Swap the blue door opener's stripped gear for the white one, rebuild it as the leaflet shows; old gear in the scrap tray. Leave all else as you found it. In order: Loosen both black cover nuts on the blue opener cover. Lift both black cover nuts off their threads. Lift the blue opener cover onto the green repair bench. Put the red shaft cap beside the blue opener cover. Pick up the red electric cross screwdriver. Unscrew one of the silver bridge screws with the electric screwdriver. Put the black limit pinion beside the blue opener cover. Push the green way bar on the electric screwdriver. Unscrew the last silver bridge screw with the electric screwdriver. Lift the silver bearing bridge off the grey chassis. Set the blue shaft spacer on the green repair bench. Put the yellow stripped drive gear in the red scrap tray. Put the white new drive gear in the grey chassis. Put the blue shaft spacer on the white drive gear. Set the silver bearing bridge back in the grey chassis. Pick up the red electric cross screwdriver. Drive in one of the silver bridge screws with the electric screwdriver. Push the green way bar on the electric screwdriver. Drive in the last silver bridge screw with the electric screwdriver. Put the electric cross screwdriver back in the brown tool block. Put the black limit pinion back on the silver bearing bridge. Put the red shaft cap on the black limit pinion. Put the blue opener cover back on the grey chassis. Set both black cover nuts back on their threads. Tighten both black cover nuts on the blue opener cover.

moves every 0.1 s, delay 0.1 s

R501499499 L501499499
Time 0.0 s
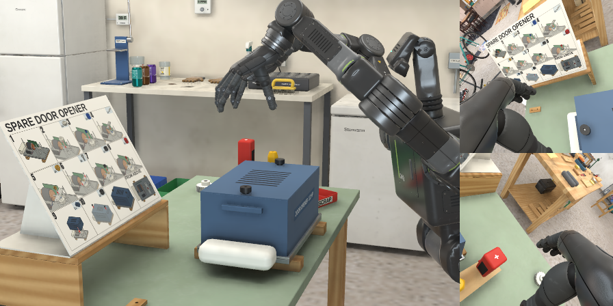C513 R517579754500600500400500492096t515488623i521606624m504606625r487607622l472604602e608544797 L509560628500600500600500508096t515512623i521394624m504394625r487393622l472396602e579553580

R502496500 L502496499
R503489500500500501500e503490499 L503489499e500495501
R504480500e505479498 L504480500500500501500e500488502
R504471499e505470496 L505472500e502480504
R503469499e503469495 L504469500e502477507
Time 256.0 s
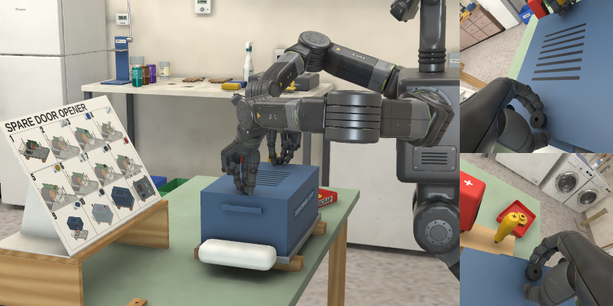C513 R533610705500600500556500583034t515522624i523571625m506571625r490540566l479539560e559538744 L509610635500600500541500409034t515478625i524429626m506429625r490460566l479461559e556552546

R502498501500451500500 L501498501500456500500
R501499501500452500500 L500498502500455501500
R501500501500452500500 L500499502500452500500
R501499501500450500500e514491521 L501499502500448500500e473483532
R501499500500447500500 L501499501499444500500
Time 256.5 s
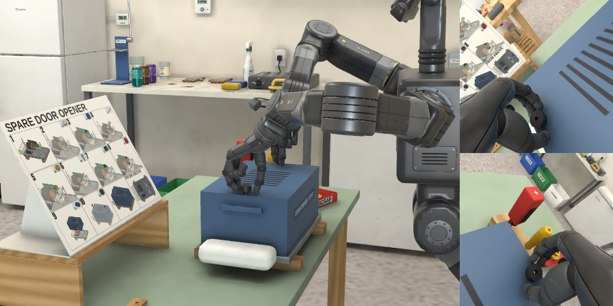C513 R533610705500600500477500597034t515522624i523571625m506571625r490540566l479539560e564531748 L509610635500600500591500459034t515478625i524429626m506429625r490460566l479461559e552549549

R502499501500444500500e522501539 L501499501499440500500e464477553
R502500501500442500500 L501499501499438500500
R502499501499442500500t500501500m500499500 L501499501499438500500t500498500i500502500m500501500
R501498501500457501500t500507500i500494500m500493500 L501498501499454500500t500493500i500508500m500506500
R501498501500478501500t500512500i500489500m500488500 L499498500499477499500t500488500i500509500m500512500e491496521
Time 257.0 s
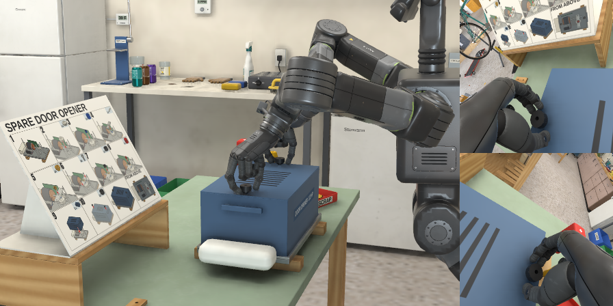C513 R534610705500600501405500532033t515523624i523571625m506571625r490540566l479539560e577532770 L509610635499600501580500560032t515477625i524430626m506429625r490460566l479461559e535541575

R501498500i500489500m500493500 L499498498t500495500
R501498499499501500500t500504499i500500499m500499499 Lt500495500i500501500m500499500
R501499499499517500500t501515495i499496498m499495497r500500498l500500498 L501499498499516500500t501491497i499504499m500503498
R500499499499538500500t503525490i498491496m499490494r500500497l501500497e476491467 L501499500499538500500t501479493i498509497m499507496r500500497l500500498
R500499499500553500500t503525490i498488496m499489495 L501499498500555500500t502471488i498514495m499514494l501500497
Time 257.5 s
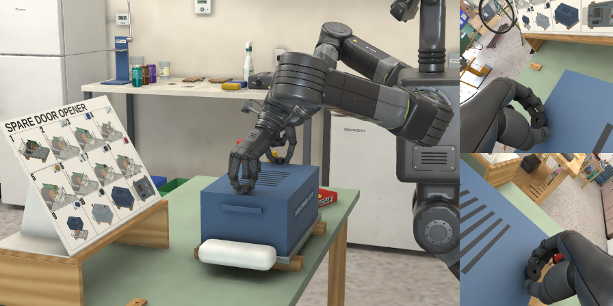C513 R534609706500600500406500534020t515530624i524566625m506564625r490540565l479539559e575532767 L509609635500600500581500559020t516471625i524437626m507435626r490460566l479461559e536541572

R499498499501559500500t504526490i498485496m500488496r500500497l501501497 L500499497501562500500i498514495r500500497e535514442
R499498499501558500500i498486496m500489496r500500497 L500499497501561500500t501472489i498514495m500514494r500500497l501499498
R499498500501555500500l500500498 L500498499500557501500t499472489m500513495l501499498
R499498501500552500500r500500497l500500498 L500498499500553501500r500500497l500500498
R499498501500550500500t505527490l500500498 L499498499501549501500r500500497l500500498
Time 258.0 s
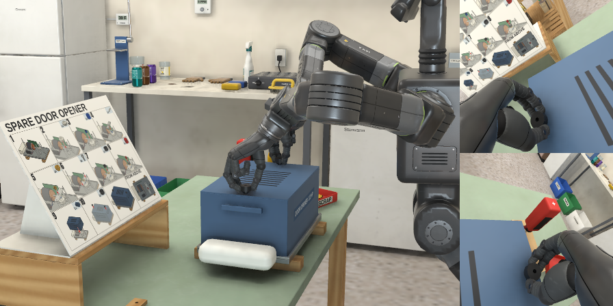C513 R534609705500600500470500595018t514531624i524564625m506562625r490540561l479540555e563533749 L509609635501600500594499467018t518470624i524438625m506436625r490460561l479460555e552549550

R499498501500549500500e490507483 L499498499501546500500e517508483
R499498501501550500500t506527490r500501498l500501498 L499498499501544501500t498472489r500499497l500499498
R499498502501551500500 L499498500501543501500
R500498502500551500500 L498499500501543501500
R500498502500550500500r499501499l500501499 L498498500500544500500r500499499l500499499
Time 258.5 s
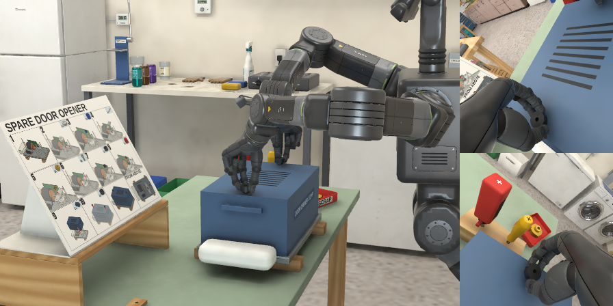C513 R534609705500600501542500591018t513531624i524564625m506562625r490541558l479541552e560536744 L509609635500600500553499415018t517469624i524438625m506436625r490459557l478459552e556552545

R500498502500550500500 L498498500500547500500
R500498502500552500500e503505512 L499498501501551500500
R501498502500555501500t506527489i498486495r500501499 L499498501501556500500r499499499l500500499
R501498503500558500500 L499498501501560500500
R501498503499559500500 L499498501501562500500e465502541
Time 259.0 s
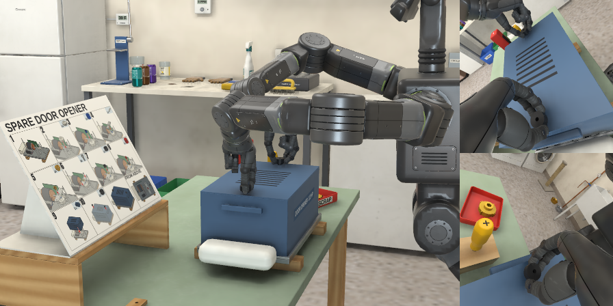C513 R533609705499600501598501519018t514530624i524564625m506562624r490542556l478542551e561541750 L509609634500600499466499406018t516469624i524438626m506435625r490458556l478458551e544555556

R502498503499560500500e519498534 L500498502501562500500
R502498502500561500500 L500498502501563501500
R502498502500561500500 L501498502500563501500
R503498502499556500500t505521493i498490497m500493497 L501498502500559500500t499479493i498511497m499510496r500499500e480497543
R503497501499538500500t501507498i499496499m500497499 L501498502500539500500t500493498i499504499m500504499r500499500
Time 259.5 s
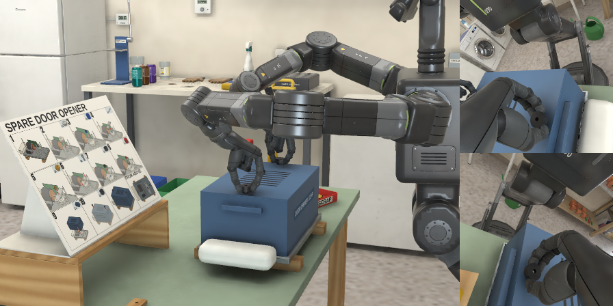C513 R533610705500600501570501429018t514531624i524564625m506562624r490542556l478542551e572539767 L508609634500600500402500480018t516469624i524438625m506435625r490458556l478458551e531555577

Rt500499500i500501500m500501500 L501498502500518500500t500501500i500499500m500499500r500501500
R503498500t500499500i500501500 Li500499500r500501500
Rt501499500i500502500m500501500 Lt499501500i500498500m500498500
Rt501499500i500503500m500502500 Lt499502500i500498500m500498500
Rt502495500i500506500m500506500r500499501l500499501 Lt499505500i500494500m500494500r500500501l500501501
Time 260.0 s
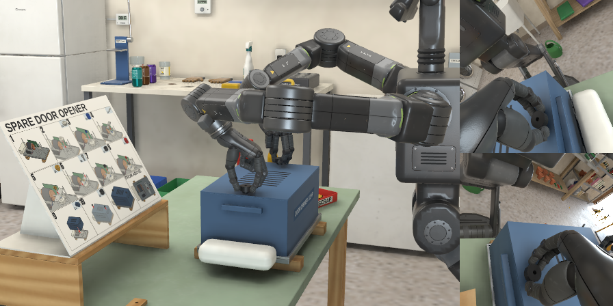C513 R533609705500600501552501414023t513527624i524566625m506564625r490542556l478542551e575538770 L508609635500600500400500505022t516472625i525435626m506434626r490458556l478458551e529555580

Rt502494500m500508500r500497503l501498503 Lt499506499i499493499r500502503
Ri500503500r500498506l501498505 Lt499505500m500497500r500501506l500501504
Rt501499500m501503500 Li499498500r500501504l501501503
R500499500500489500500r500500503 L501499500500488500500t500501500r500500503l501501506
R501499500500468500500t500501500r500500502l500500502 L501499500500466500500r500499504
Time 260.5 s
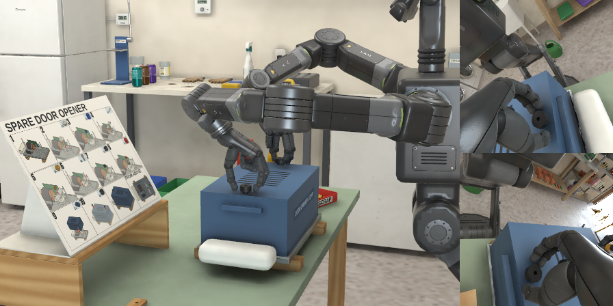C513 R534609706500600501552500415035t515522624i524571625m506572625r490540562l479539556e574538769 L508609635500600500400500504035t515478624i524428625m506428626r490460561l478460554e530555579

R501499499500450500500r500500502e471507467 L501499499500448500500l501500504e516503463
R501499498500441500500r500500502l500500502 L501499498500439500500r500500502
R501499498500440500500r500500502l500500502 L501498498500438500500r500500502e528500453
R501499500501441500500r500500502 L502498499501438500500r500501501
R501499501501442500500 L502498501501439500500e535497457
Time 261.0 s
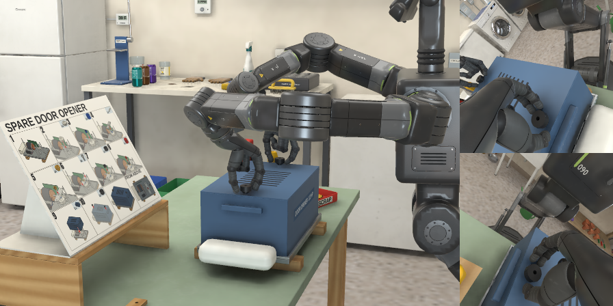C513 R533609705500600500598500482035t515522624i524571625m507572625r490540565l478539559e562541754 L508609634500600499433499426035t515478624i524428626m506428626r490459565l479461559e541556560

R502499501501442500500 L502498502501439500500
R502499501500444500500e493493478 L501498502500443500500
R501499501500448500500 L501498501500448501500e526491478
R501499501501450500500 L501498501501452501500
R501499501501452500500 L502498501501456501500
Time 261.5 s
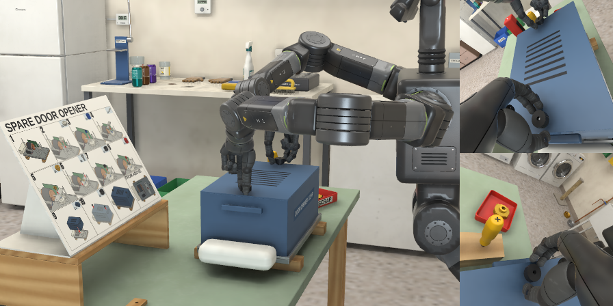C513 R533609705500600500574500568035t515522624i524571625m507572625r490540566l478539559e559538745 L508609634500600499521499402035t515478624i524428626m506428626r490460566l479460559e554552547

R501499501501450500500 L502498502501457500500
R501499501500450500500 L502498502500457500500
R501499501500450500500e508488508 L501499501500455500500
R501499501500450500500 L501499501500453500500e487494512
R502499500500450500500 L500498501500450500500
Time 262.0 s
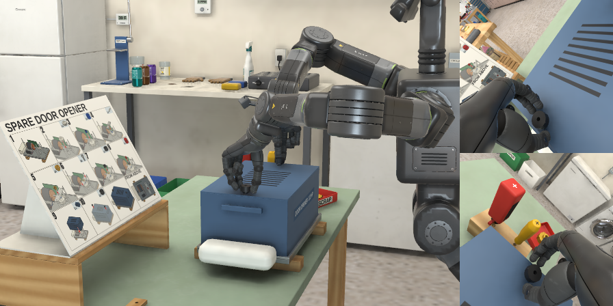C513 R533609705500600500508500600035t515522624i524571625m507572625r490540566l478539559e561535746 L509609635501600500576499435035t515478624i524428626m506428626r490460566l479460559e556550546

R502500500500449500500 L501499501499447500500
R501499501500447500500 L500499502499443500500e465480543
R501499501500444500500e525496538 L501499502499440500500
R501499501499441500500 L500499501499438500500
R502499501499443500500t500502500i500499500m500498500 L501499501498440500500t500498501i500503500m500503500
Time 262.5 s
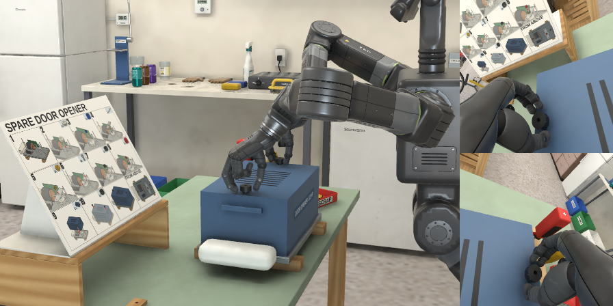C513 R533609705500600501422500562035t515522624i524571625m507572625r490540566l478539559e572532763 L508609635500600501596499528035t515478624i524428626m506428626r490460566l479460559e539542567

R501499501500461500500t500508500i500493500m500493500 L502499501498459500500t500493501i500509500m500509500
Rt500512500i500489500m500489500 L503500500499480500500t500488500i500512500m500511500
Rt500503500i500497500m500498500 Lt500495499i500503499m500503499
R501499498499503500500t501508498i499498499m499498499r500500499l501500499 L502500498500502499500t501489497i499505498m500506497r500500498l500500499
R500500499499520500500t502519493i498494497m499495497r500500497l501500497e487494482 L501500499499521499500t502479492i498509496m499510494r500500497l500500497e508498485
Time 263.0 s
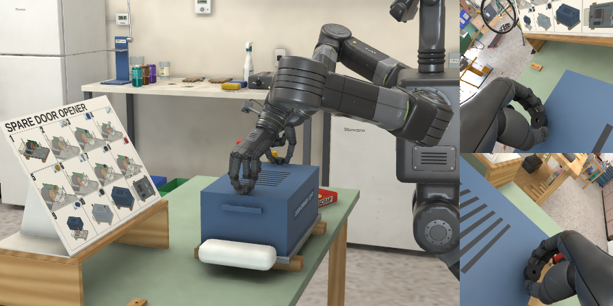C513 R533609706500600501402500522023t515528625i524565625m507565625r490540566l478539559e578534772 L509609635499600501573500569022t516472625i524436626m507435626r490460566l479460559e534542576

R500500500500541500500t503527489i498489496m499489495 L501500499500543499500t502473489i498513495m499513494
R500499499501556501500t503525491r500500497 L501499498500557500500t501475490i498512496r500500497
R499499499501560501500t503526490i499487496m500490496r500500497l501500498 L501499498500561500500t500475491i498513496m500513495r500500497l501499498e535514442
R499498500501558500500l501501498e475501460 L500499498500560500500t498475491l501499498
R500498501500554500500r500500497l500501498e483493461 L500499499500557500500r500500497l501499498
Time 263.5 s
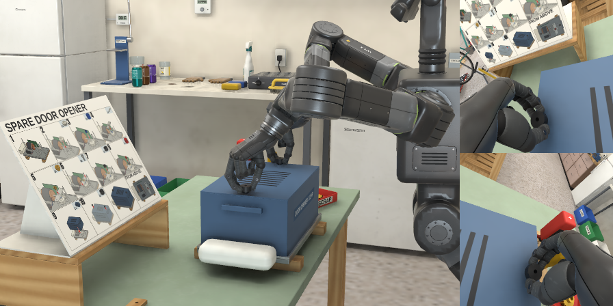C513 R534610705500600500442500582018t514531624i524564624m506564624r490540561l479539555e566532754 L509610635501600500600499499018t518470624i523437625m506437625r490460561l479460555e547546556

R500499501501552500500t505526490i498489497r500501497l500500498e488492467 L500499499501552501500l500500498
R500498501501550500500 L500499499501548501500t497475490r500499497l500500498
R500499501500549500500r500501498l500501498 L500499499501545501500
R500499502500550500500 L499499499500543500500l500499498
R500499502500552500500 L499499500500543500500
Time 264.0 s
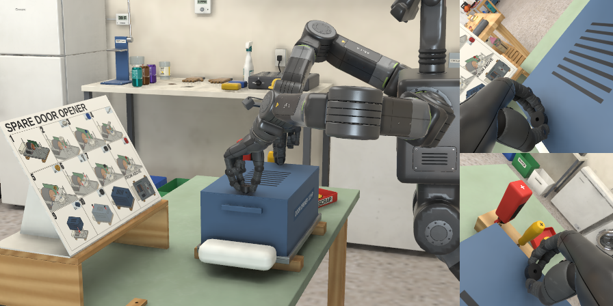C513 R533610705500600500522500598018t514531624i524564625m506564624r490541558l479540552e561533743 L509609635500600500567500426018t518469624i523437625m506436625r490459557l479459552e556552545

R500499502500551500500i497488496m499489496r499501499l500501499 L499499500501544500500t497475491r500499499
R500499502500550500500e498507503 L499499500501546500500
R501499502500551500500 L499499500501549500500
R501498501500554500500t505525491r500501499 L499499500500554500500t497475490r499499499
R501499501499557500500 L499499500501558500500
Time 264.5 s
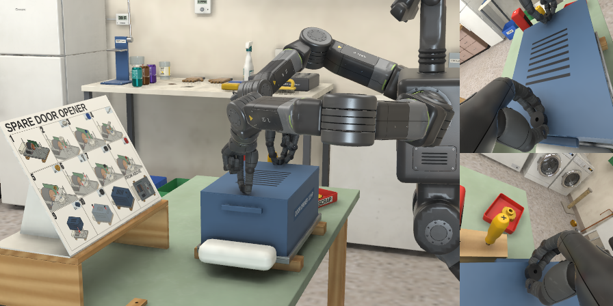C513 R533610705499600501587500549018t514531624i523564625m505563624r490542557l478542551e560537745 L509610634500600500498500400018t517469624i523437625m506436625r490458556l478459551e549555550

R501499501499558500500 L499499501501561500500e465503538
R501499501499560500500 L499499501501562500500
R502498501500560500500 L500498502500562500500e466499549
R502498501499560500500 L500499502500563500500
R502498500499558500500 L500499503500562500500e475498548
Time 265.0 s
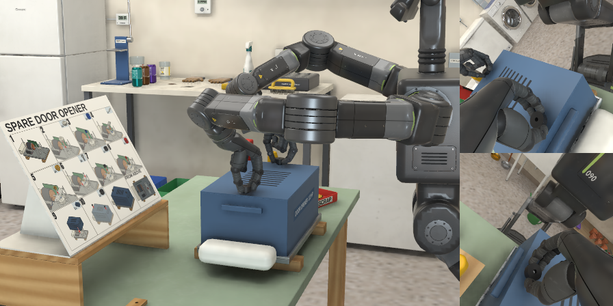C513 R533610705500600501589501455018t516531624i523564625m505563624r490542556l478542551e567538760 L509610634500600500415500448018t515469624i523437625m506435625r490458556l478458551e534556570

R502498500499551500500t501516495i499492498m500494498 L501498503500554500500t499485495i499508498m500509497
R502498500499530500500t500503500i500499500m500499500 L501498503500532500500t500497500i500501500m500502500
Rt500499500i500501500m500501500 L502498502500513500500t500501500i500499500m500499500
R501499499500502501500t501499500i500502500m500502500 Li500499500m500498500
Rt501499500i500502500 L501499501500501500500t499501499i499498499m500497499
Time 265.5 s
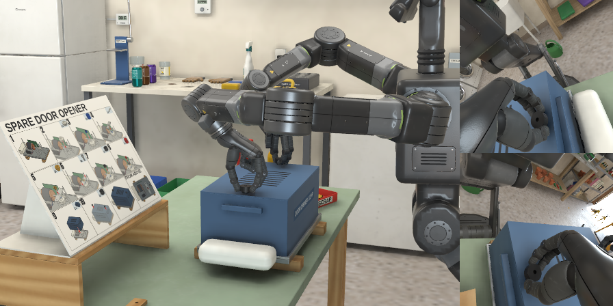C513 R533609705500600500551500414022t515528625i523566625m505564625r490542556l478542551e575536769 L509609634500600500400500505022t516472625i524436625m506434626r490458556l478458551e529556579

Rt500499499i500503500m500503500 Lt499501500i500497500m500497500
Rt500494499i500505500m500505500r500499502l500499502 Lt499506500i500493500m500495500r500501502l500501501
Rt499494499i500503500m501505500r500499504l501498503 Lt499507500i500493500r500501504l500501503
Rt499496500i500502500l501497504 Lt499504500i500496500r501503505l500501503
R501499500500498500500m501502500r500499506l501499505 L501499500500498500500r500501506l501502506
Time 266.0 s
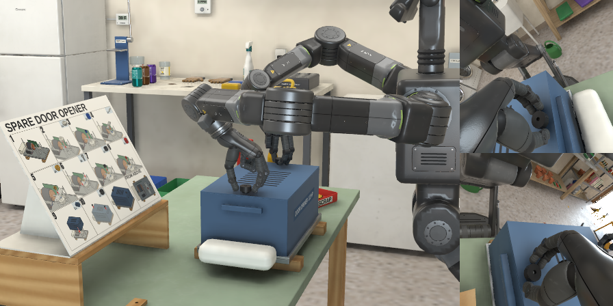C513 R533609705500600500551500414033t515522624i523571625m506570625r490541559l479540553e575536769 L509609635500600500400500506034t515478624i524428625m506429625r490459559l478459553e529556580

R501499500500482500500m500501501 L501499500500482500500l500500503e505498489
R501499500500461500500r500499505l500500503 L501499500500460500500r500499503l500500503
R501499499500446500500r500500502 L501499499500444500500r500500502l500500502
R501500499501441500500r500500502l500500502 L501499498500439500500r500500502l501500502e524501455
R501499499501441500500 L501499498501438500500r500500502
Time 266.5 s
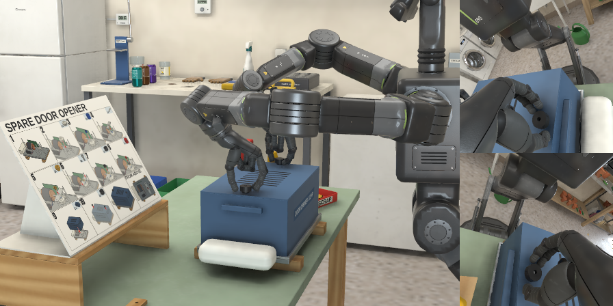C513 R533609705499600500587500450034t515522624i523571625m506571626r490540565l479539558e565540759 L509610635500600499411500454035t515478624i524428625m506428625r490460565l478461558e535556567

R502499500501441500500 L502498500501438500500l501500501
R502499501501441500500e485498468 L502498501501438500500e536498458
R501499501501440500500 L502498501500438500500
R501499502501443499500 L501498501500442501500
R501499501500448500500 L501498501501448501500e525490480
